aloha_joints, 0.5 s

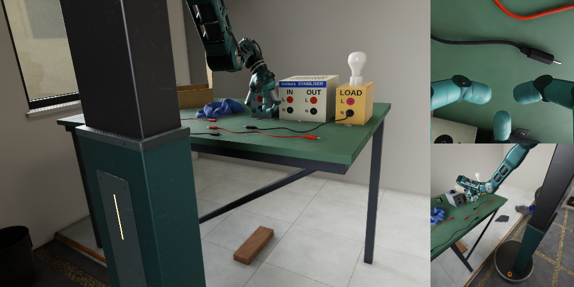R joints -22 31 68 -38 -111 -73, 526 117 56, 6 3 -100, 6 100 3, 26, tips 0 -21 137, 18 11 137, -19 11 137. Torso joints 804. Base. Camera -436 -523 305, 70 65 -30, 66 -74 -8
[-0.392, 0.548, 1.181, -0.660, -1.929, -1.266, 0.18, 0.000, -0.021, 0.137, 0.018, 0.011, 0.137, -0.019, 0.011, 0.137, 0.804, 0.000, 0.000, 0.000]

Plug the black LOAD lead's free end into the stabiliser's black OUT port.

[-0.499, 0.570, 1.112, -0.705, -1.904, -1.347, 0.18, 0.000, -0.021, 0.137, 0.018, 0.011, 0.137, -0.018, 0.011, 0.137, 0.804, 0.000, 0.000, 0.000]
